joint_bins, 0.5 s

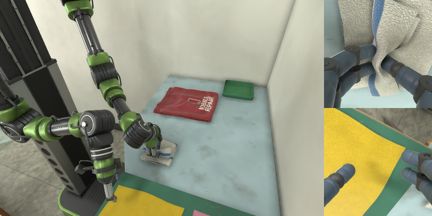R joints -4 -3 113 -35 -89 -123, 472 -254 119, 0 1 -100, -53 85 0, 55, tips 0 -37 145, 12 36 147, -12 36 146. L joints -38 28 55 -42 -111 -57, 515 -9 37, 3 17 -98, 0 99 17, 1, tips 0 9 144, 12 -10 146, -12 -9 146. Torso joints 698. Base. Camera 768 -481 676, -33 73 -60, 93 37 -6

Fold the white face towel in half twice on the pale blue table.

132 126 130 130 130 125 112 128 128 128 128 128 128 128 128 128 130 125 137 134 129 124 70 128 166 144 128 95 139 128 96 139 128 128 128 128
